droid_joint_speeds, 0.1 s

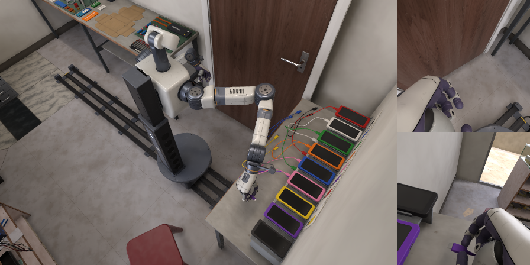R joints 94 44 90 106 -97 -42 42, -83 -737 938, -4 -40 -92, -100 5 3, 2, tips 18 34 106, 19 57 108, 7 44 65, -10 43 58, -21 41 53. L joints 15 27 -27 126 52 -96 54, 365 63 789, -51 -44 -74, -86 21 46, 14, tips 17 -26 106, 17 -67 108, 7 -43 74, -10 -40 66, -21 -39 60. Torso joints 612. Base. Camera -436 -925 2104, 31 45 -84, 72 -68 -10

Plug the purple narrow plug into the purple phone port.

[-0.01, 0.18, 0.21, -0.36, 0.08, 0.17, 0.02, 1.00, 0.000, 0.000, 0.000, 0.000, 0.000, 0.000, 0.000, 0.000, 0.000, 0.000, 0.000, 0.000, 0.000, 0.000, 0.000, 0.00, 0.00, -0.01, -0.01, -0.01, 0.01, 0.00, 0.85, 0.000, 0.000, 0.000, 0.000, 0.000, 0.000, 0.000, 0.000, 0.000, 0.000, 0.000, 0.000, 0.000, 0.000, 0.000, 0.004, 0.000, 0.000, 0.00]
